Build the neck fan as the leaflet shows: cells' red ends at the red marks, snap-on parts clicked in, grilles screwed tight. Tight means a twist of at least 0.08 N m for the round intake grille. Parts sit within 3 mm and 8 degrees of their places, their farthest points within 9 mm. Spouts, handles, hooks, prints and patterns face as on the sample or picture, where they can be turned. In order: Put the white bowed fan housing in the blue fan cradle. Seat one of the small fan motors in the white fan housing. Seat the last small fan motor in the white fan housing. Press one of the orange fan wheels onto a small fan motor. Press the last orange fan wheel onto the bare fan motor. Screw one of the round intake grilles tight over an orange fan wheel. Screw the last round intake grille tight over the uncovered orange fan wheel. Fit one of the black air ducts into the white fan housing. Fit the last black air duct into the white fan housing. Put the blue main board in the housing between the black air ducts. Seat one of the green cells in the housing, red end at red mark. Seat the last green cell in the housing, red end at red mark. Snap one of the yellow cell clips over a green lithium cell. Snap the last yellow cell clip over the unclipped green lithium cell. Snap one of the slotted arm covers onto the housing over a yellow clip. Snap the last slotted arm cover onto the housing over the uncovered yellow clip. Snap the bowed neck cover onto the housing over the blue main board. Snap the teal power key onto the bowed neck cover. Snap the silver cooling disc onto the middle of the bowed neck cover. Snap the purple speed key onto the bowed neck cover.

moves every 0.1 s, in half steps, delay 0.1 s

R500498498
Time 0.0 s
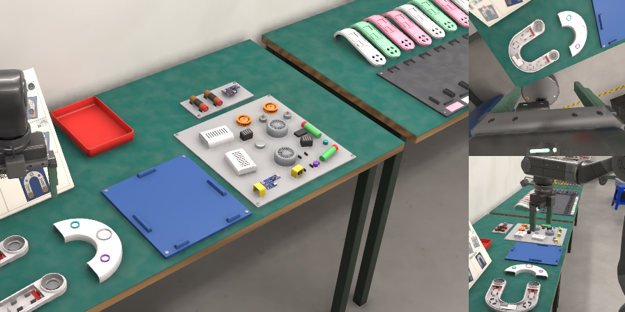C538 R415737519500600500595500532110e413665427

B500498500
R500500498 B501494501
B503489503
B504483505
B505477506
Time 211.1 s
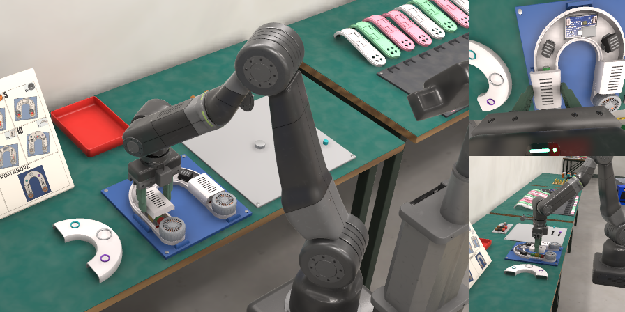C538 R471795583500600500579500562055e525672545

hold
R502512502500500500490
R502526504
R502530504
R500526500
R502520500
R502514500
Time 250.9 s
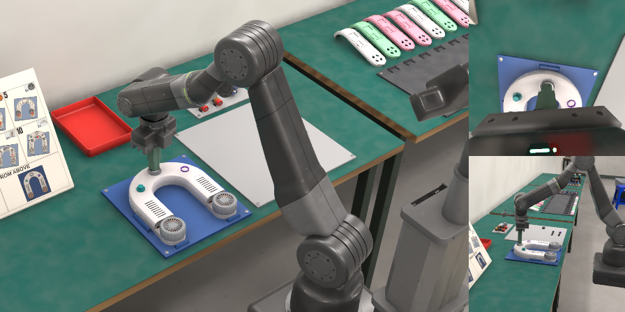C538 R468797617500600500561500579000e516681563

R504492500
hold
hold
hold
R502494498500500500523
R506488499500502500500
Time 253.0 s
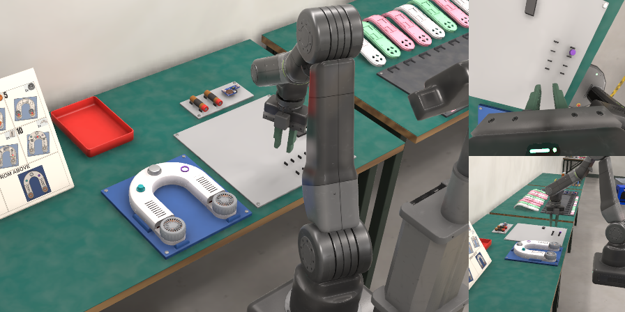C538 R551791636499600500585501447023e554670567

R586536519502542498500
R553540512502524498500
R522534504
R506520501500502500500
R500506500
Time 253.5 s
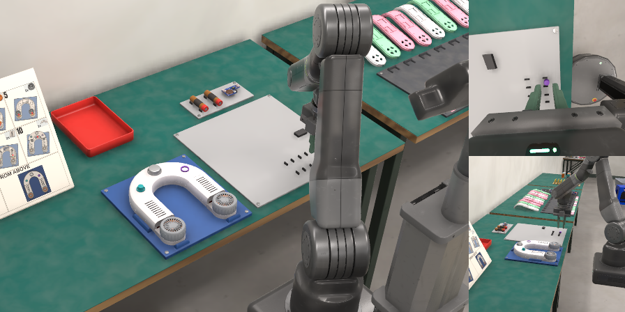C538 R570800640500600500563500422023e560674577

hold
hold
hold
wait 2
R498500496
hold
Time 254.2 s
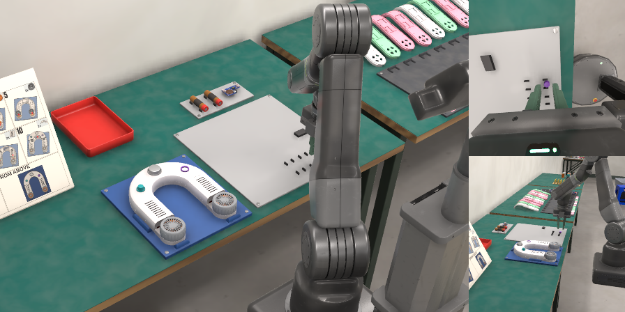C538 R570801640500600500562500422023e560675578

R498498498
hold
hold
R500500498500500500496
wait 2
R500498498
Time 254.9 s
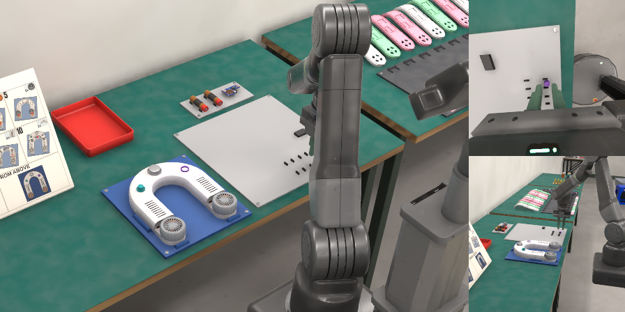C538 R570801640500600500562500422019e560675578

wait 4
R500512498
R498526498
R498528498
R500520498
R500512498
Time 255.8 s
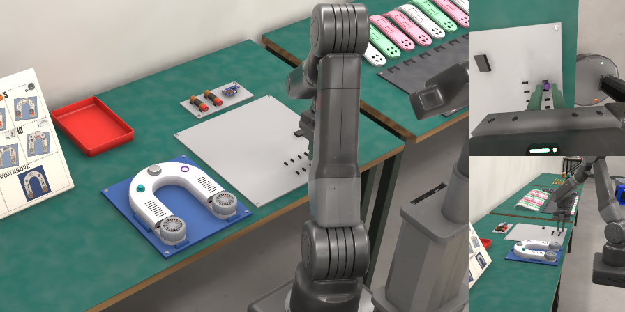C538 R570805640500600500562500422019e560676581

hold
R500498498
hold
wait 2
R500498498500500498490
hold
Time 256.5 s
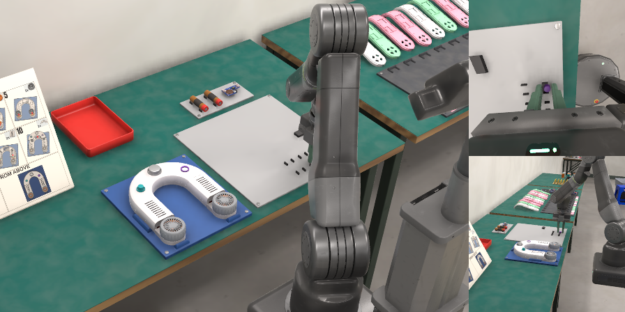C538 R570807640500600500562500422019e560677582

hold
hold
R501500494500500500500
hold
R501500494500500500496
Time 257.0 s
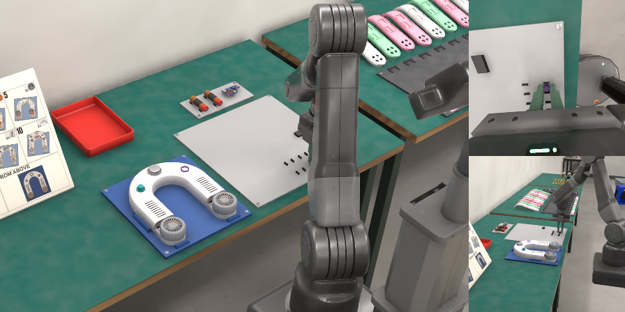C538 R569807641500600500563500422013e559677582

hold
hold
R501484494
R497464492
R475442490500494500500
R447434487500484500500
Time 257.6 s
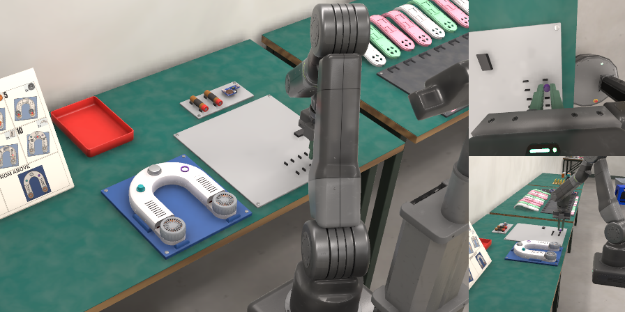C538 R569802640500600500563500422013e560675579

R414448479500476500500
R391470473500472500500
R381488470500468500500
R381496468498468502500
R381500468498468502500
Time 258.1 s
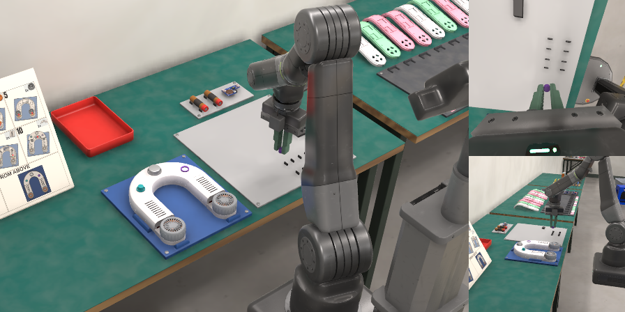C538 R543792634501600500580500440013e552670567

R381502470500468502500
R381502470500468502500
R381500470500468502500
R379500470500468500500
R383502472500470500500
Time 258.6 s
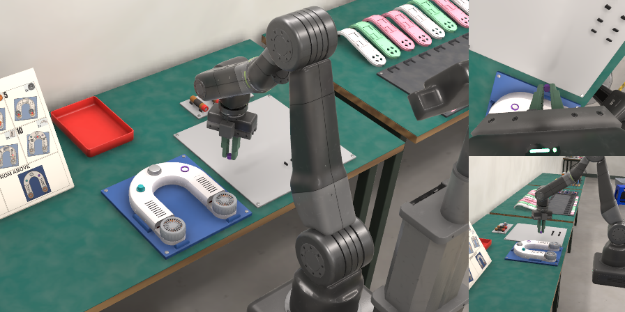C538 R511792626500600500594500466013e540671563

R395504475498474502500
R416506479498480502500
R441508485500490502500
R465510491
R484506495
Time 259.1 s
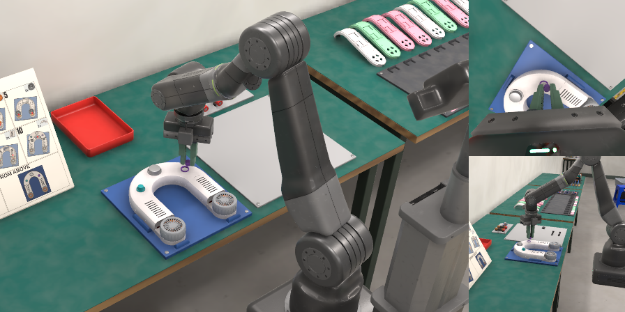C538 R488794620500600500599500483013e528675562

hold
hold
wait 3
R504498500
hold
R504500500
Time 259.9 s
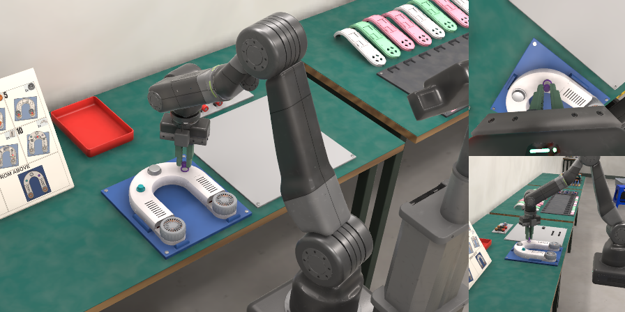C538 R487795620500600500599500483013e527675563

hold
hold
R502508500
R502518500
hold
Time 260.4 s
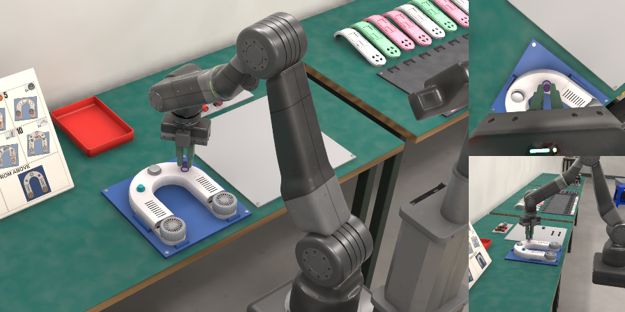C538 R487796620500600500599500483013e527676563

R500504498
hold
hold
R502500498500500500510
hold
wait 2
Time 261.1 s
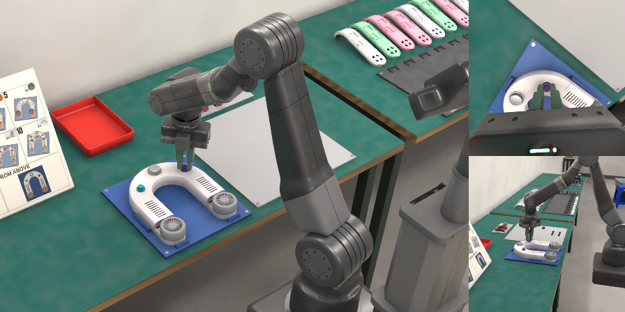C538 R487798620500600500599500483013e526676564

hold
hold
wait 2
R500488500
R502480500
R502484500
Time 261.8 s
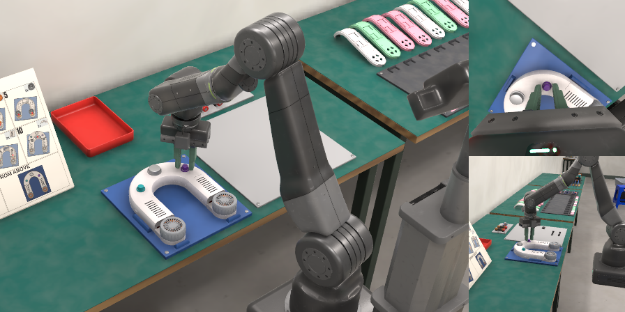C538 R487796620500600500599500483023e526676564

hold
hold
hold
R502500498500500500478
hold
hold
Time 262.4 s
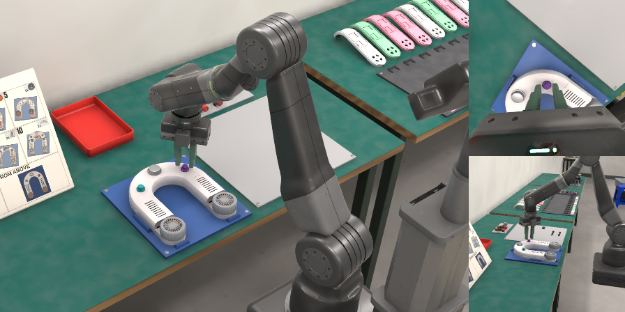C538 R487795620500600500599500483023e527676563

hold
hold
hold
R502504500
R500508500
R500514498
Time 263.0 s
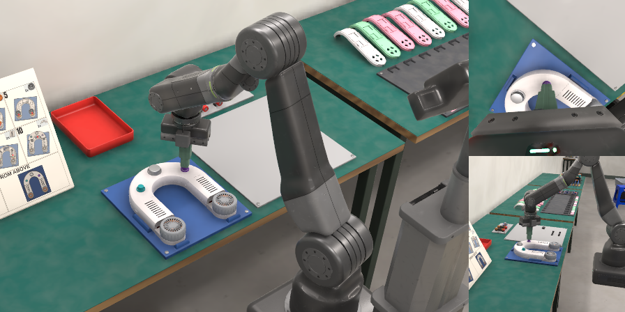C538 R487796620500600500599500483000e527676563

R502518498
R502522498
R502526500
R500528500
hold
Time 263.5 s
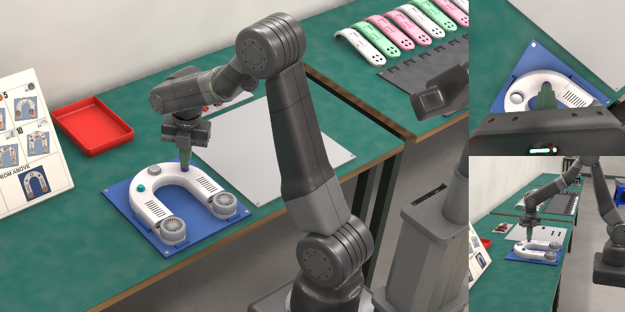C538 R487796620500600501599500483000e526676564

hold
R502510498
R502494498
R502492498
hold
R500496500
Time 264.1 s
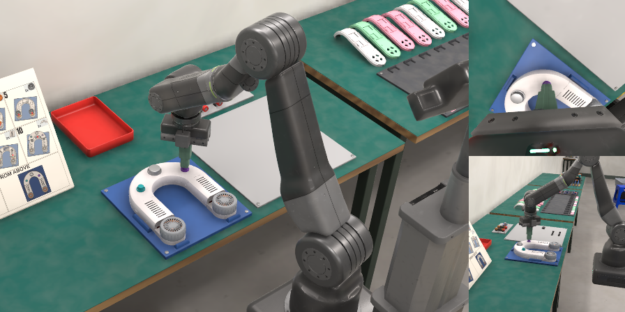C538 R487796620500600500599500483000e527676563

hold
R502494500500500500540
R502476498500500500540
R499454494500500500540
R494438472500500500540
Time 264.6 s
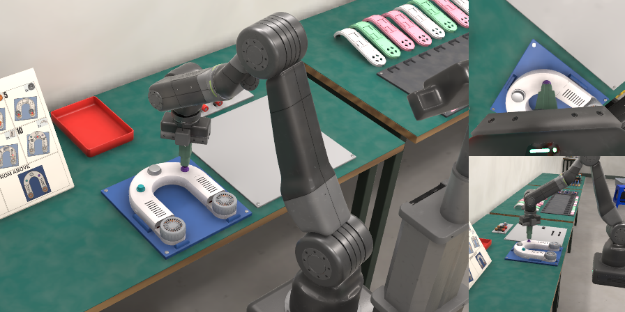C538 R487794620500600500599500483000e528675562

R486432449500500500540
R480442433500500500540
R480462427500500500540
R483478441500500500535
R489486461
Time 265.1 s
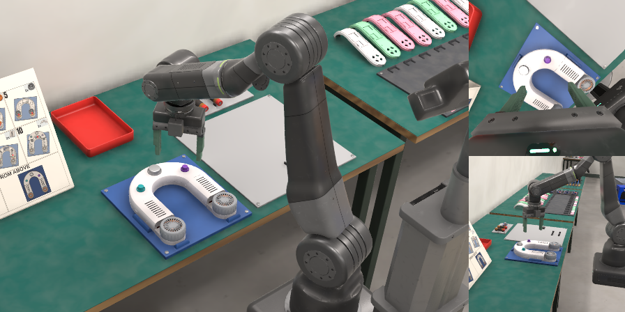C538 R483779607500600500599500483095e535669550

R496494480
hold
hold
hold
hold
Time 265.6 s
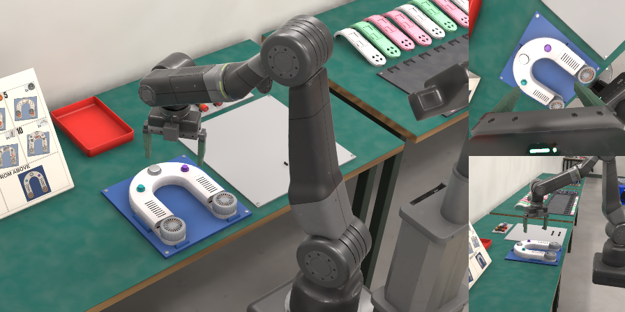C538 R481777602500600500599500483110e537668547

hold
hold
hold
hold
hold
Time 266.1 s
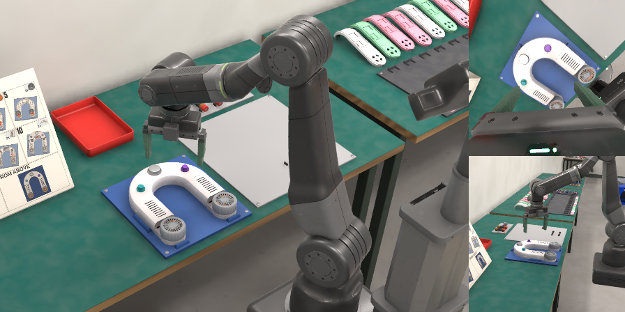C538 R481777602500600500599500483110e537668547

done
